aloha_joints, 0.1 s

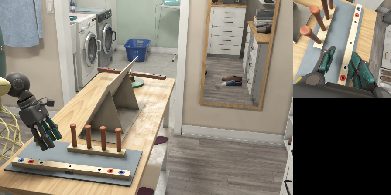R joints 108 98 62 126 64 64 46, 564 -571 108, 43 -9 -90, -21 -98 0, 49. Torso joints 698. Camera 891 -1576 715, 2 92 -40, 100 -1 1
[1.877, 1.708, 1.088, 2.192, 1.111, 1.123, 0.801, 0.44, 0.698]

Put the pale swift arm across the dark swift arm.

[1.849, 1.718, 1.088, 2.141, 1.113, 1.076, 0.742, 0.44, 0.697]
